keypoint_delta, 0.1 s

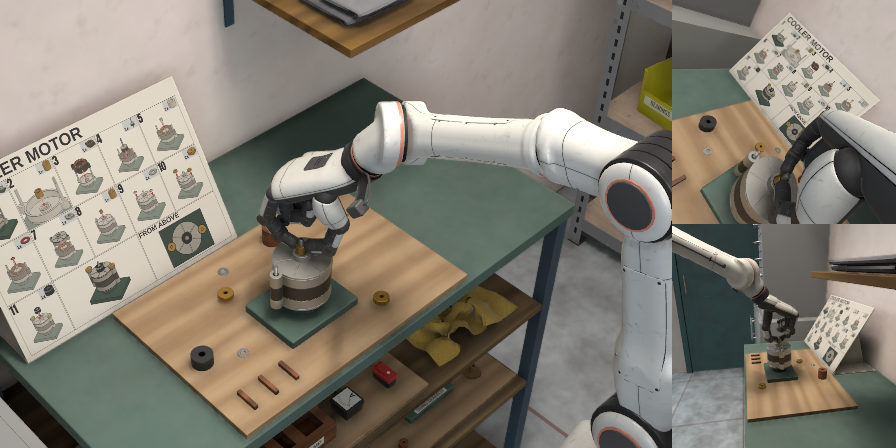R -32 1183 1256, -2 100 2, -92 -3 40, 1, tips 24 51 154, 26 81 156, 9 64 89, -14 60 80, -31 59 72. Camera 1325, 1 67 74, 100 -2 0

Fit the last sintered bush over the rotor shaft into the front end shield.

R500502500496499503504500496t501509496i501492496m500500500r500500500l501500500
